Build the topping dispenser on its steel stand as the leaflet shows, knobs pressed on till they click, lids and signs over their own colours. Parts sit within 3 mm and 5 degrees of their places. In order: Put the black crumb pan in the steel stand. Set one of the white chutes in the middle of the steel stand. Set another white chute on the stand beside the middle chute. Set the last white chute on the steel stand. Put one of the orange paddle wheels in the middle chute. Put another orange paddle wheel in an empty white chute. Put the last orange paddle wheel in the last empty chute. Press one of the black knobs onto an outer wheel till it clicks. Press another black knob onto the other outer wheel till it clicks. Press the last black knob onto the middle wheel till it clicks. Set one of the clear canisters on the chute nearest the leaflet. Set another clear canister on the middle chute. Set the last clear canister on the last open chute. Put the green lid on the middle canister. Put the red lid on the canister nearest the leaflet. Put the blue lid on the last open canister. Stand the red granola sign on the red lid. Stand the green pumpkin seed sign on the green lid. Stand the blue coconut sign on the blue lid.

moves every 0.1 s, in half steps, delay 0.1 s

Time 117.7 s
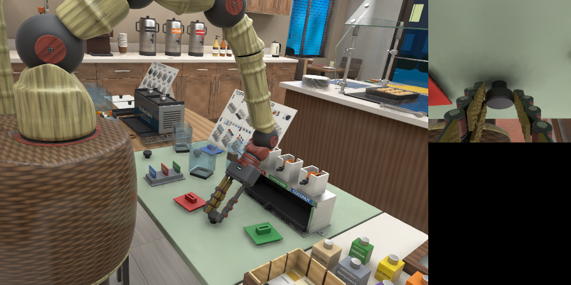C521 R511637452450577461562500421036e502489460

R576442487535516476500
R583448487540516470500
R575456490541514464500
R568460492540514463500
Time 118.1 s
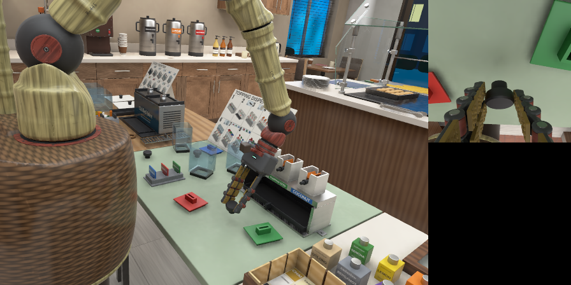C521 R523627450458589480556508417036e500473446

R561460494539514461500
R557464495538512460500
R554466494538512457500
R550468495537512458500
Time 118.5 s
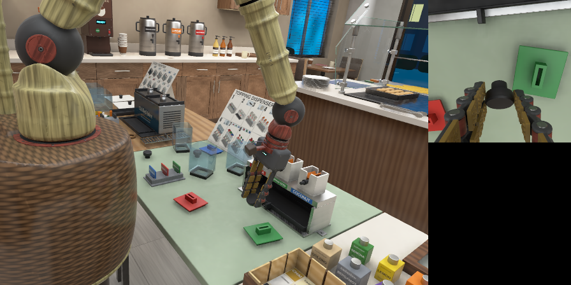C521 R539618448486598512551518416036e493460432

R547470494535512459500
R547470494534512457500
R544472494534512455500
R543472495536510453500
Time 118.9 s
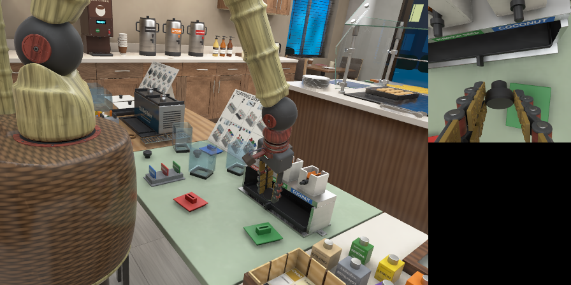C521 R550613447516592536550524417036e483459421

R541472496536510453500
R537472497533510456500
R532476497526508460500e478550481
R523484501518506473500e505530489
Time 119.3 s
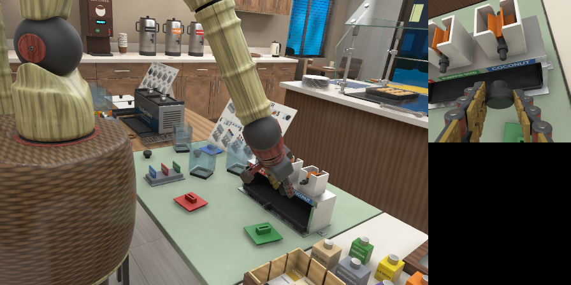C521 R558607445544572553552527419036e470469414

R515494504510504486500
R506498505
hold
hold
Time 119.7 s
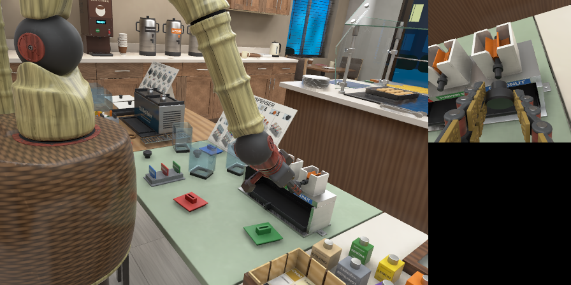C521 R562606445554562557553527420036e470473413

hold
hold
hold
R499496503
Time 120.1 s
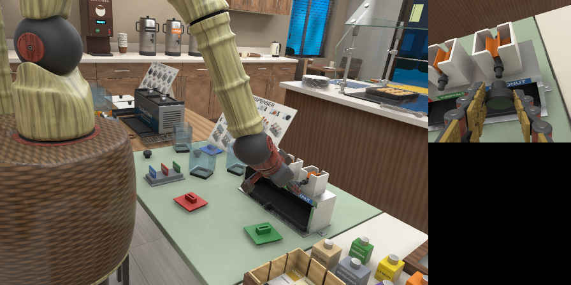C521 R562606445554562557553528420036e470474413

R502494503
R506492505
R507494507
R507494507
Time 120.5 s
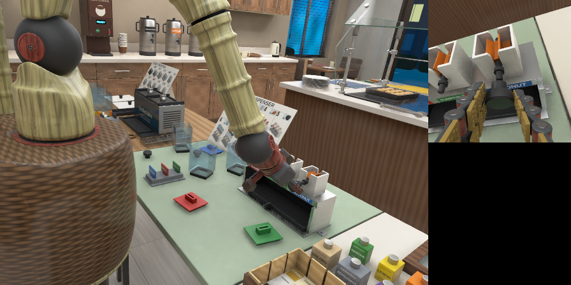C521 R563606446554562557553528420036e470474413

R509496506
R509494506
R506496505
R506496505
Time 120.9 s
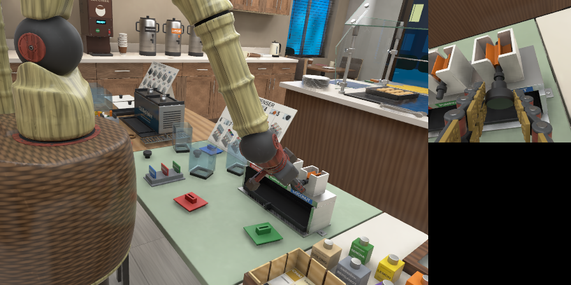C521 R565606448554562557553528420036e471474414

R507496507
R507496507
R507496507
R503496505
